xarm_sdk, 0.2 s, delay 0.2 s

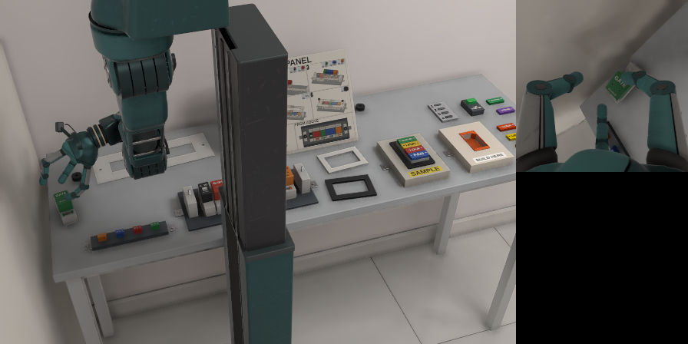R 306 -361 109, 66 12 -74, -73 -14 -67, 67, tips 0 -41 153, 36 21 152, -36 21 153. Base. Camera 140 968 1159, -21 -74 -64, -96 28 -2
arm.set_servo_cartesian([306.2, -360.6, 108.7, -137.7, -0.1, -79.2])
arm.set_gripper_position(383)
arm.move_thumb(0.0, -41.4, 152.9)
arm.move_index(36.1, 20.8, 152.5)
arm.move_middle(-36.1, 20.9, 152.5)
base.move(0.0, 0.0, 0.0)

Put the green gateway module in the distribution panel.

arm.set_servo_cartesian([314.4, -362.9, 91.2, -137.7, -0.1, -79.2])
arm.set_gripper_position(385)
arm.move_thumb(0.0, -41.5, 152.9)
arm.move_index(36.2, 21.2, 152.5)
arm.move_middle(-36.2, 21.2, 152.5)
